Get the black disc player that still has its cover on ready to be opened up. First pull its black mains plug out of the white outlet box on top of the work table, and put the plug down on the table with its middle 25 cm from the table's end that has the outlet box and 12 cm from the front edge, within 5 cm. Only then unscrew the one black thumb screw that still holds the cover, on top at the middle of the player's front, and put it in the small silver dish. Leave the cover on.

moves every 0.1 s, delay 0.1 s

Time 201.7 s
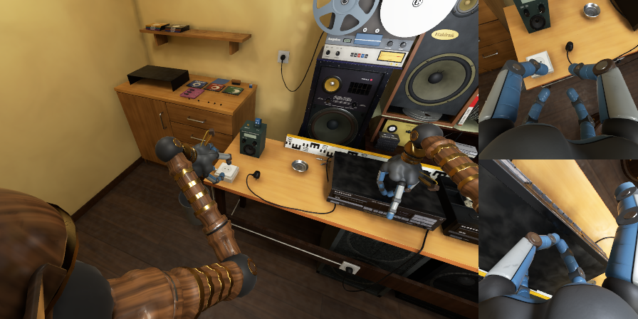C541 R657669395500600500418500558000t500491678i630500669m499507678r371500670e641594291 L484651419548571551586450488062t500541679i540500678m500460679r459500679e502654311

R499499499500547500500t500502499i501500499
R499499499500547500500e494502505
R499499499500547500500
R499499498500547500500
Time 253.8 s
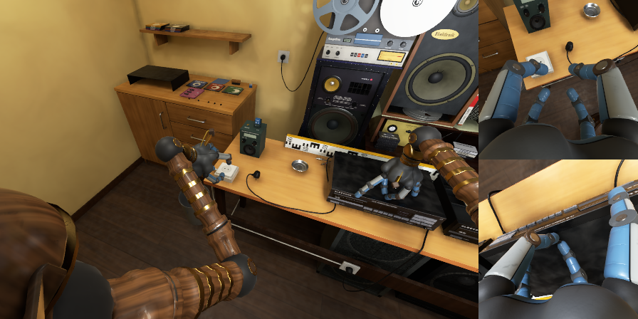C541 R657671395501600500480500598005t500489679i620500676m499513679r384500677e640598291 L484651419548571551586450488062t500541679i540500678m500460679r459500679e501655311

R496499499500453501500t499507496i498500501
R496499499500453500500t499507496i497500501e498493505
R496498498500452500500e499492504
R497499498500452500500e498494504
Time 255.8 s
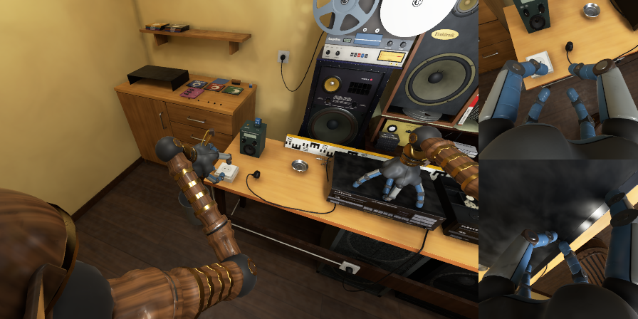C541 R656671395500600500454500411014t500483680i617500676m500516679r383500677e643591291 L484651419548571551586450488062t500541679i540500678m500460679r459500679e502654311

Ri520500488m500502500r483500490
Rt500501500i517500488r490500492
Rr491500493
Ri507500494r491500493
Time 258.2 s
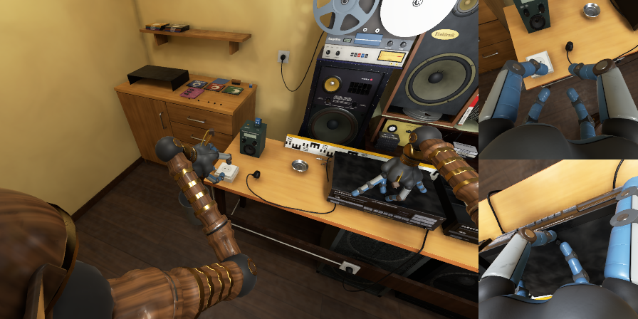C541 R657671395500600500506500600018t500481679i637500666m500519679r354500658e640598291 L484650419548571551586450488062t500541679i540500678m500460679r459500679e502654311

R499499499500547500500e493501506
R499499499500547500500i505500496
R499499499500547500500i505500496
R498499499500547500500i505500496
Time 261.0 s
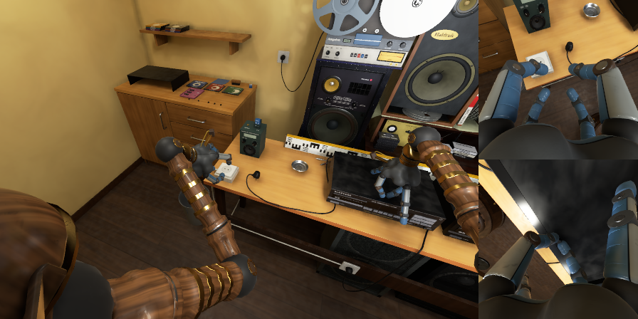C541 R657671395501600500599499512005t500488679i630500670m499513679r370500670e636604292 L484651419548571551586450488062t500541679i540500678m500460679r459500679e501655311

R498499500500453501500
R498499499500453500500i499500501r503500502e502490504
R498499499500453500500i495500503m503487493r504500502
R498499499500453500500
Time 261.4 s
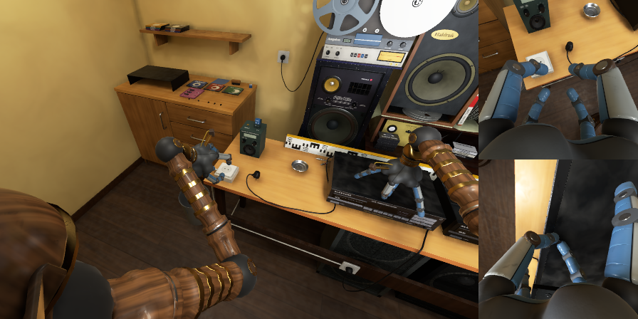C541 R657671395500600500567500574005t500488679i628500671m498513679r375500673e638601291 L484651419548571551586450488062t500541679i540500678m500460679r459500679e501655311

R498498499500452500500i497500501m505488493
R497499499500452500500i498500501r503500501
R497499499499453500500i498500501r504500502e498491506
R498498499499453500500t499507496i495500502r504500502
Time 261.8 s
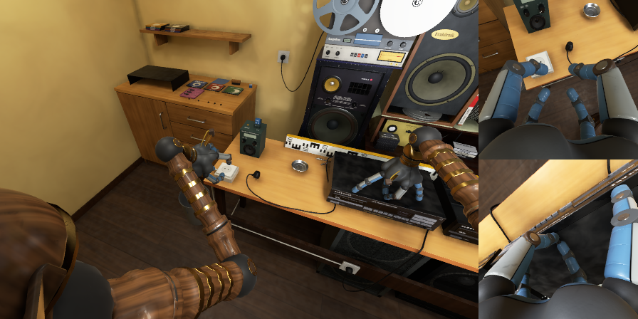C541 R657671395501600500500500600005t500488679i624500674m498513679r379500675e639599291 L484651419548571551586450488062t500541679i540500678m500460679r459500679e501655311

R498499499500453501500t499507496i497500502r504500502
R497499499500453501500t499507496i497500501m505487493
R497498498500453500500t499507496i497500501m506488493e498494506
R497499498500453500500t499507496i499500500r502500500
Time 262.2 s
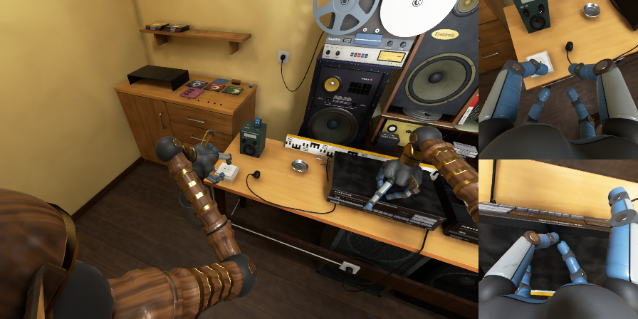C541 R657671395500600500434500575005t500488679i619500676m498512679r383500677e640597291 L484651419548571551586450488062t500541679i540500678m500460679r459500679e501655310

R497499498500453500500t499508496i497500501m506488493
R498499498500452500500e498494505
R498499498500452500500
R498499498500453500500
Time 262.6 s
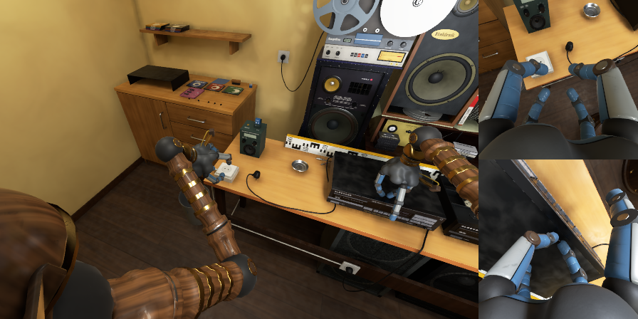C541 R657671395500600500402500520005t500488679i617500677m500512678r384500677e641595291 L484651419548571551586450488062t500541679i540500678m500460679r459500679e501655310

R498499498500453500500
R498499498500453500500e497494505
R498499497500453500500t499508495m502489493
R498499497500453500500
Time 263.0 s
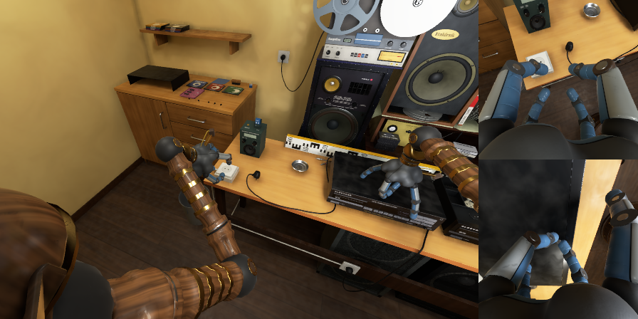C541 R657671395500600500413500451005t500487679i616500677m502512678r384500677e641594291 L484651419548571551586450488062t500541679i540500678m500460679r459500679e501655310

R499499498499453500500t499508495m501490494e496493506
R499499498499467499500t499504498m500496498
R499499498500487500500t500500501m500501500
Rt500499500m500501500
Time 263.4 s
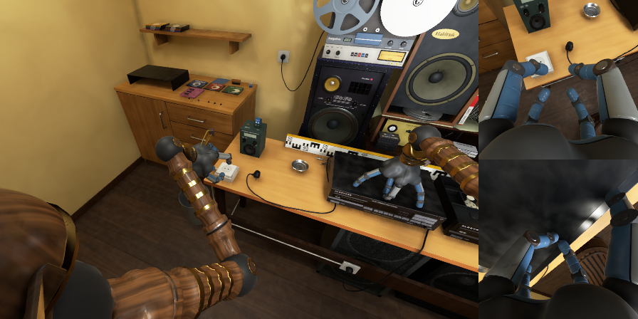C541 R656671395501600500454500411006t500487679i616500677m501512678r384500677e642591291 L484650419548571551586450488062t500541679i540500678m500460679r459500679e502654311

Rt500498500m500502500
Rt500498500m500502500
Rt500496500i502500499m500504500r498500499
Rt500495499i515500492m499504500r486500493
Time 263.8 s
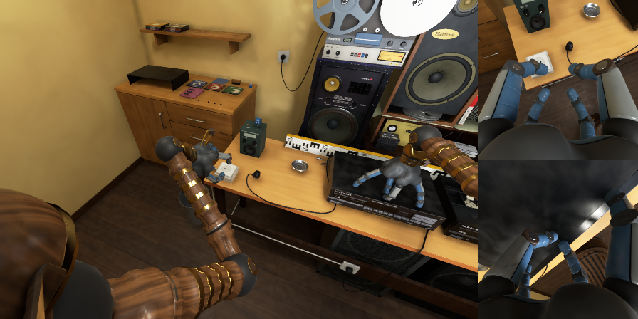C541 R656671395500600500454500411010t500485679i616500677m501514678r384500677e642591291 L484650419548571551586450488062t500541679i540500678m500460679r459500679e502654311

Rt500495499i517500491m499504500r483500491
Rt500496500i517500490m499503501r479500488
R499498499t500499501i516500489r482500488
Rt500501501i513500490r487500490
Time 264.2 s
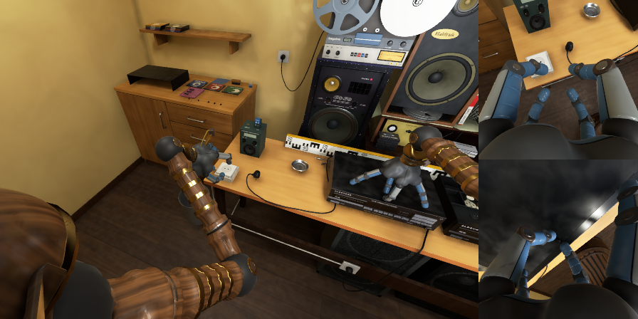C541 R656671395500600500453500412019t500480679i636500666m501518679r361500664e642591291 L484650419548571551586450488062t500541679i540500678m500460679r459500679e502654311

hold
Ri504500496r496500496
Ri502500498r496500496
Ri503500497r495500496
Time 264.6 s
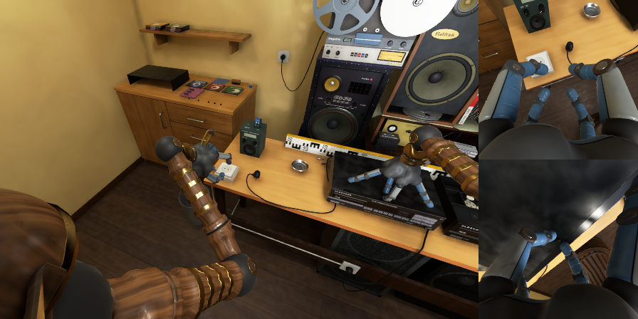C541 R657671395500600500453500412018t500481679i643500660m500519679r358500661e642591291 L484650419548571551586450488062t500541679i540500678m500460679r459500679e502654311

R499499499500514499500t500500499r497500497
R499499499500534500500r496500496
R498499499500546500500i504500496r499500499
R499499498500548500500r499500499
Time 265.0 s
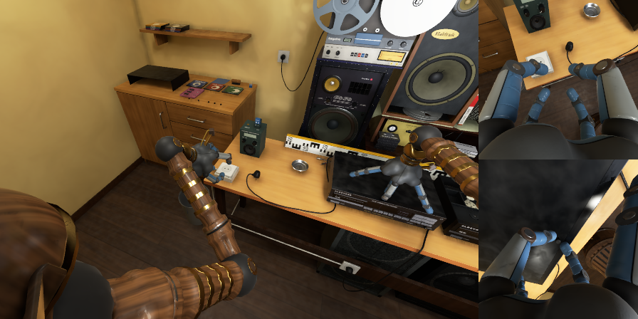C541 R657671395500600500427500432018t500481678i643500660m500519679r355500658e642592291 L484650419548571551586450488062t500541679i540500678m500460679r459500679e502654311

R498499499500548500500
R499499499500548500500i504500496e493502506
R498499499500548500500
R499499499500548499500
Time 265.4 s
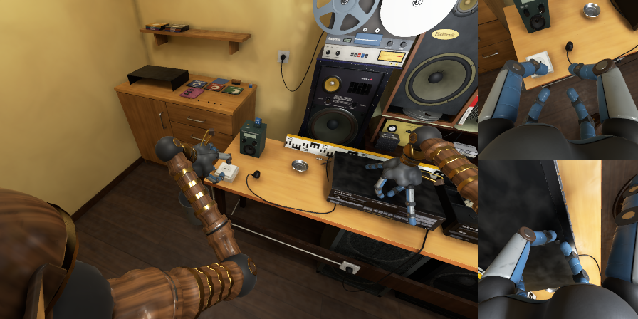C541 R657671395500600500400500499018t500481678i643500660m500519679r354500658e641595291 L484651419548571551586450488062t500541679i540500678m500460679r459500679e501655311

R498499499500548500500
R499499499500548500500e494501505
R499499499500548500500
R499499499500548500500
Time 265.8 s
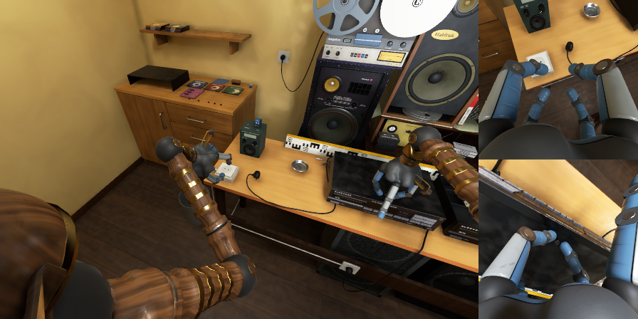C541 R656671395500600500432500574018t500481678i643500660m501519679r354500657e640597291 L484651419548571551586450488062t500541679i540500678m500460679r459500679e501655310

R499499498500548500500
R499499498500548500500e495502505
R499499499500548500500
R499499499500548500500
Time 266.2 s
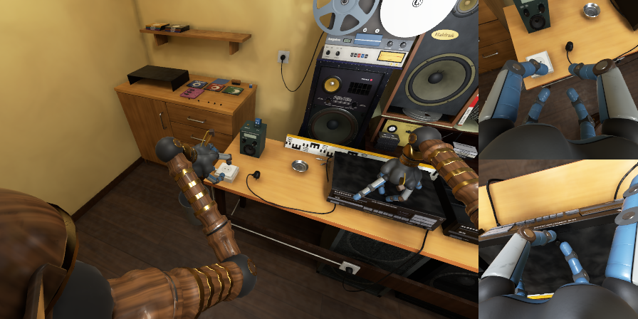C541 R656671395500600500491500600018t500481678i643500660m501519679r354500657e639599291 L484651419548571551586450488062t500541679i540500678m500460679r459500679e501655310

R499499499500547500500
R499499499500547500500e494502505
R499499499500548500500
R499499499500548500500m499500500
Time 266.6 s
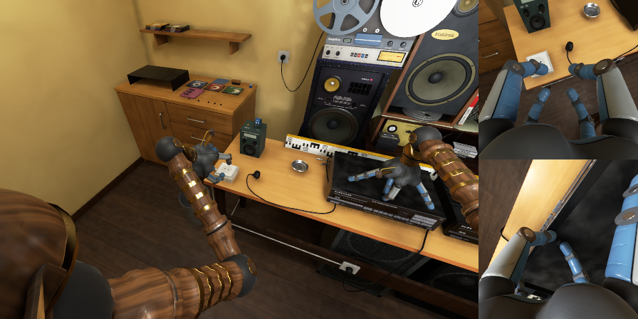C541 R657671395500600500567500574018t500481678i643500660m501519679r354500657e638601292 L484651419548571551586450488062t500541679i540500678m500460679r459500679e502655311

R498499499500548500500
R498499499500548499500i503500497m500499500e493502505
R499499498500548499500t500504501m500495500
R499498498500548500500
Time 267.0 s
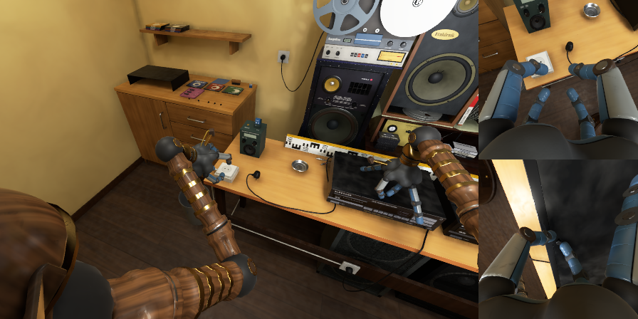C541 R656671395500600500598500519018t500481678i643500661m500518679r354500657e636603292 L484651419548571551586450488062t500541679i540500678m500460679r459500679e501655311

R499499499500537500500t500505500m500495500e488508506
R499499499500517500500t500506500m500494500
R498500499500492500500t500506500m500494500
R499499499500469499500t500505500m499499499
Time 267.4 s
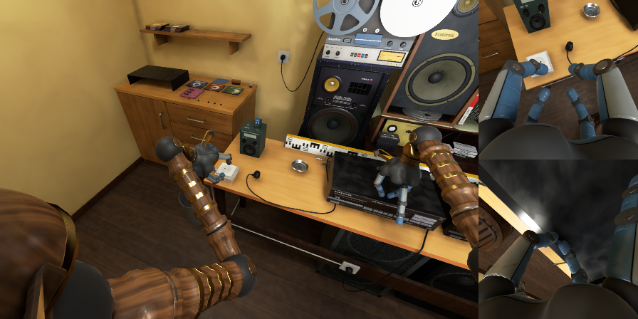C541 R657671395500600500598500482006t500487680i642500661m500514680r354500657e634606293 L484651419548571551586450488062t500541679i540500678m500460679r459500679e502655311

R499500499500455500500t500503497m500494496r501500501
R499501499500451500500t500505495i501500499m501489493r505500504
R499500499500451500500t500507494i496500503m502484491r508500506e502491502
R498499499500451500500i493500506m503486492r508500506
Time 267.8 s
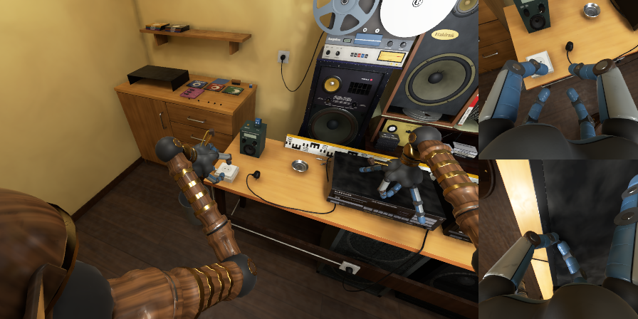C541 R657671395501600500586500550005t500488678i640500663m498513679r358500661e636604292 L484651419548571551586450488062t500541679i540500678m500460679r459500679e501655311

R498499499500452501500i492500506r508500506
R498499499500452501500i495500504r508500506
R498499499500452500500i496500503r508500505e501491503
R497499499500452500500i496500503m505487493r508500505
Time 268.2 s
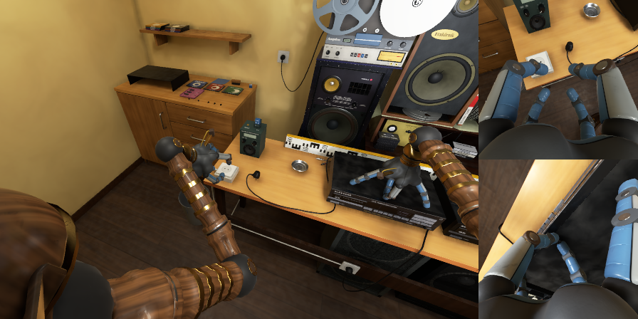C541 R657671395500600500538500592005t500488678i632500669m498513679r366500667e637603292 L484651419548571551586450488062t500541679i540500678m500460679r459500679e501655311

R497499499500452500500i497500502r508500505
R497498499500452500500r508500504
R497498498499452500500t499508496r508500504
R498499498499452500500t499508496r507500504e498491506
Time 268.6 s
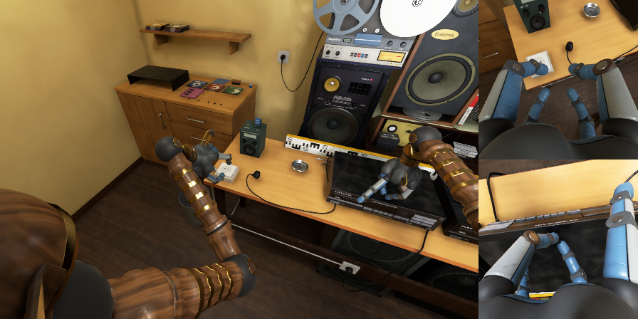C541 R657671395501600500466500594005t500488678i627500672m498513679r376500672e639600291 L484651419548571551586450488062t500541679i540500678m500460679r459500679e501655310

R498499499500452500500
R498499498500452500500t499508495m506488493r504500503
R498499498500452500500t499508495r504500502
R498499498499452500500e498492505
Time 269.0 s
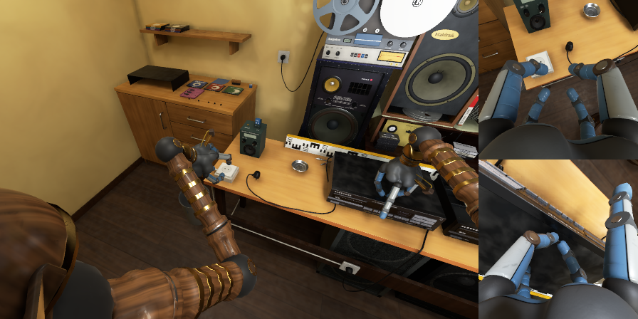C541 R657671395501600500412500547005t500487679i626500673m499512679r382500676e640598291 L484651419548571551586450488062t500541679i540500678m500460679r459500679e501655310

R498498498499452500500
R498498498500452500500
R498498498500452500500
R499498498500452500500t499509495m502489494e498493505
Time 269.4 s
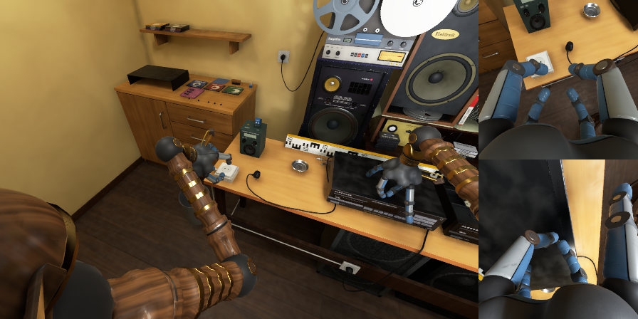C541 R657671395501600500403501475005t500487679i626500673m501511678r384500677e641596291 L484651419548571551586450488062t500541679i540500678m500460679r459500679e501655310

R499499498500452500500
R499499498500452500500e498493505
R499499498500460500500t499506497i502500499m500494497e500486506
R499498498500479500500t500501500i501500500m500499500
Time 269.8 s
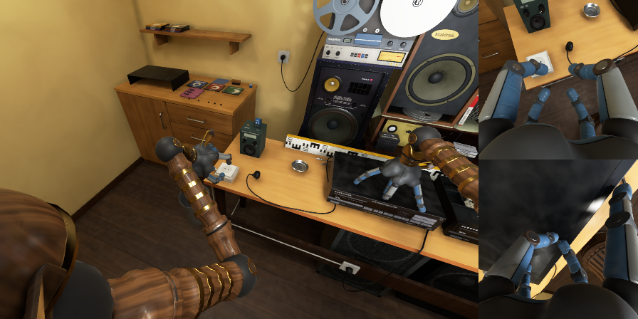C541 R656671395500600500449500414005t500487679i627500673m502511679r384500677e642591291 L484651419548571551586450488062t500541679i540500678m500460679r459500679e501655310

R499498498500494500500t500499500m500501500
Rt500499500m500502500
Rt500498499i499500500m500502499
Rt500498499m500503499
